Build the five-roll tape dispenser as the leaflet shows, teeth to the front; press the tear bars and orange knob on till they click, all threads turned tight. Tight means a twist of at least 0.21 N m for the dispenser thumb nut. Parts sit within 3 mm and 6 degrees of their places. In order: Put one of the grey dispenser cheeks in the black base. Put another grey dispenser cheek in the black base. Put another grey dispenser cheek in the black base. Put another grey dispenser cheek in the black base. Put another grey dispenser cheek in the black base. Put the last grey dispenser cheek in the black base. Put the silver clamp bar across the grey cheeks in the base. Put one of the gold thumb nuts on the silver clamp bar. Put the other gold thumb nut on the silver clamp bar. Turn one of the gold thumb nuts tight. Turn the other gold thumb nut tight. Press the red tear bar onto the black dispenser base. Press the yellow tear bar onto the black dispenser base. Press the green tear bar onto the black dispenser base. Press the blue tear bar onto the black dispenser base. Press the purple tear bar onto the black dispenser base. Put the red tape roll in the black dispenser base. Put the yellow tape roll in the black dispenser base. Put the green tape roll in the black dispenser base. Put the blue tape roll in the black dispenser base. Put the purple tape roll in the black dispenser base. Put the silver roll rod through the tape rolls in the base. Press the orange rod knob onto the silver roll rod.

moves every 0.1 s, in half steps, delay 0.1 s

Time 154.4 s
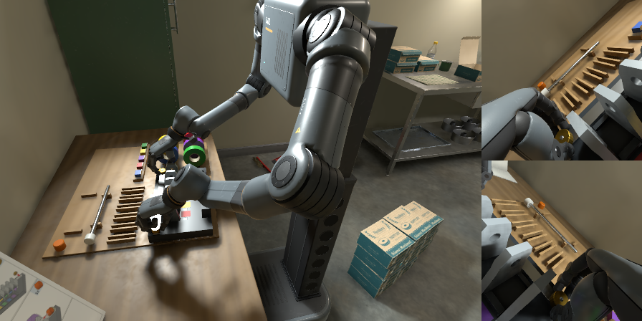C535 R429655459493600498409493460018t514529623i525562624m506563624r487541559e523593525 L440653387492600501600508497017t517470623i525436624m506436625r487460559e526566330

R498500499499524502500t510545476r500501498 L500498500500528500500r500499499
R498498499499526502500 L500498500502526501500
R499498497500526500500 L500498500502526501500
R499498497500524500500e510508467 L499498502500526500500
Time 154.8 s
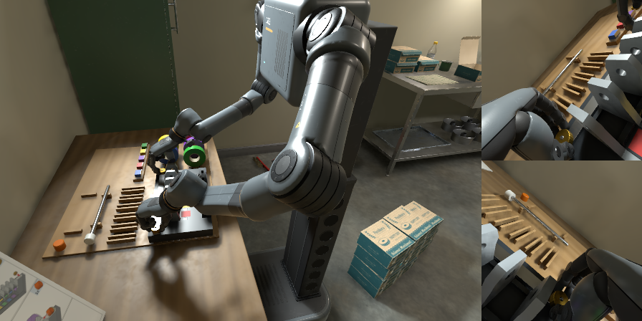C535 R429655459493600499403493478018t515529623i525563624m506563624r486542557e528596517 L440653387492600503597508478017t517470623i525436625m506436625r487458557e525562328

R499498497500524500500 L499498502500526500500
R498498499499518502500 L499498502500520500500
R498498499499512502500t513545475 L501498503500514500500
R499500502500496500500 L501500503500496500500t501456476i498527488m500521489r500499500
